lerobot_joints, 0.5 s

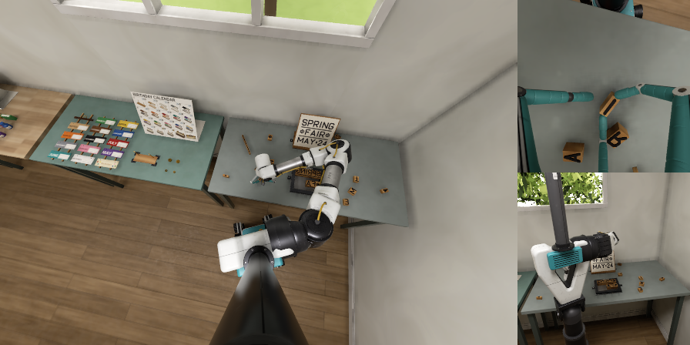R joints 76 45 -114 127 59 -70 41, 401 -131 -1, 0 0 -100, 67 74 0, 43, tips 0 -26 171, 25 13 173, -25 13 172. Torso joints 464. Base. Camera 33 -21 1123, 35 -8 -93, -24 -97 0
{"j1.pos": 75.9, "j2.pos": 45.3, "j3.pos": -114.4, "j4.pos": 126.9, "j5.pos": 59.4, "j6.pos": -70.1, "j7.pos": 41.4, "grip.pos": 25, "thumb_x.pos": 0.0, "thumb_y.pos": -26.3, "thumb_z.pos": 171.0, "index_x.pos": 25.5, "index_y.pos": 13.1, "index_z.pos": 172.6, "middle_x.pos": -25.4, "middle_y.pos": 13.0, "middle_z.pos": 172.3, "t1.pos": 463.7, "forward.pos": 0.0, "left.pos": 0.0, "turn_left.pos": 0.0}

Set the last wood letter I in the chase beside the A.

{"j1.pos": 78.9, "j2.pos": 46.9, "j3.pos": -113.1, "j4.pos": 130.0, "j5.pos": 62.7, "j6.pos": -72.1, "j7.pos": 42.9, "grip.pos": 16, "thumb_x.pos": 0.0, "thumb_y.pos": -26.8, "thumb_z.pos": 171.2, "index_x.pos": 20.9, "index_y.pos": 12.1, "index_z.pos": 171.3, "middle_x.pos": -20.8, "middle_y.pos": 12.2, "middle_z.pos": 170.8, "t1.pos": 463.4, "forward.pos": 0.0, "left.pos": -0.1, "turn_left.pos": 0.0}
